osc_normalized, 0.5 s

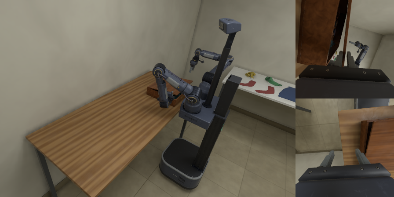R 328 -442 206, 8 0 -100, 0 100 0, 69. L 302 57 135, 18 -98 -4, 17 -1 98, 13. Base. Camera -248 1440 1006, 42 -72 -55, -82 -56 11

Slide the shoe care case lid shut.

[-0.068, 0.389, 0.054, -0.008, 0.185, -0.042, -0.42, 0.000, 0.000, 0.000, 0.000, 0.000, 0.000, 0.76, 0.000, 0.000, 0.000]
